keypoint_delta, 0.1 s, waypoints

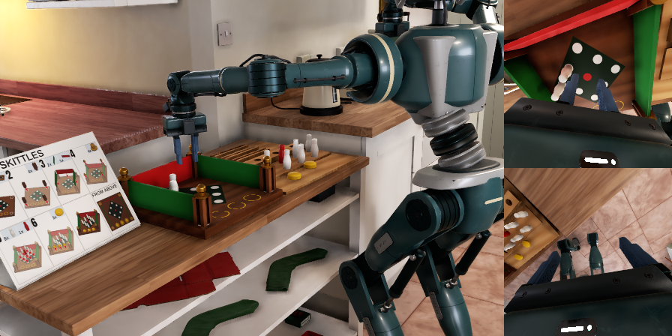R 462 246 1967, 0 100 0, 89 0 46, 110. L -197 440 1519, 0 100 0, 92 0 39, 35. Base. Camera 1295, -1 30 95, 100 4 0

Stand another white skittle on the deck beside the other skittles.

R500501500 L569500570502500500502500500 B500500500
